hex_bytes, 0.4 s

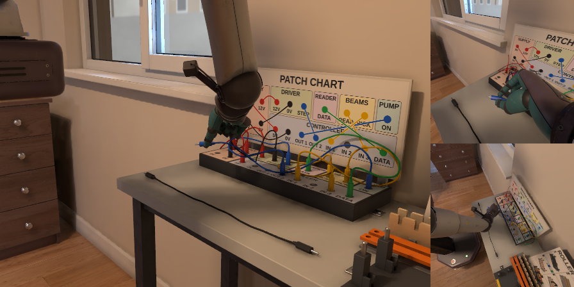R -9 218 888, -40 83 38, 39 -22 89, 0, tips 14 35 125, 16 56 126, 6 44 66, -10 41 59, -21 41 53. Base. Camera 332, 0 25 97, 100 -1 0

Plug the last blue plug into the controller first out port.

6507943FB5F57557B5FFF8098407F38017C77EF8008017E58018087E97FA80D7E7800800800
